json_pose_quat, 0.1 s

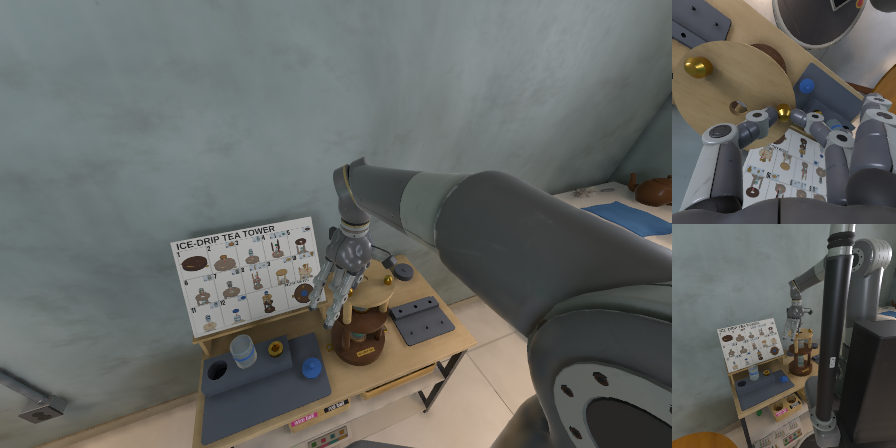R 421 181 335, -4 3 -100, -83 56 5, 15, tips 0 -20 175, 30 108 170, 0 18 178, -30 95 176. Base. Camera 28 167 810, 81 9 -58, 12 -99 0
{"arm": {"position": [0.421, 0.181, 0.335], "rotation": [0.010, 0.468, -0.883, -0.024], "gripper": 0.015, "thumb": [0.000, -0.020, 0.175], "index": [0.030, 0.108, 0.170], "middle": [0.000, 0.018, 0.178], "ring": [-0.030, 0.095, 0.176]}, "base": [0.000, 0.000, 0.000]}

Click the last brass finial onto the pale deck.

{"arm": {"position": [0.421, 0.181, 0.338], "gripper": 0.000, "thumb": [0.000, 0.000, 0.167], "index": [0.030, 0.109, 0.170], "middle": [0.000, -0.012, 0.163], "ring": [-0.030, 0.096, 0.176]}}
